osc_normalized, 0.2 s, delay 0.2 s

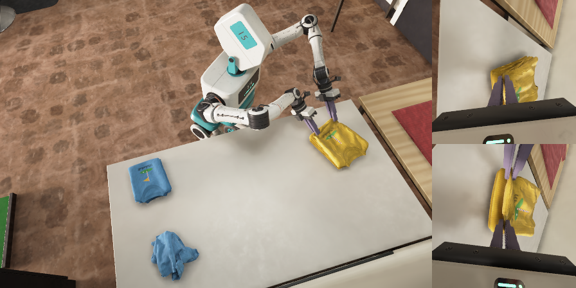R 545 34 66, 70 -4 -72, 69 -24 68, 6. L 588 163 66, 61 -30 -73, 69 -23 68, 7. Base. Camera 609 -847 1344, -32 37 -87, 82 56 -7

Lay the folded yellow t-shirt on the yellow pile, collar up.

[-0.009, 0.018, -0.008, 0.000, -0.006, -0.001, 0.71, -0.012, 0.015, -0.009, -0.002, -0.005, -0.001, 0.72, 0.000, 0.000, 0.000]
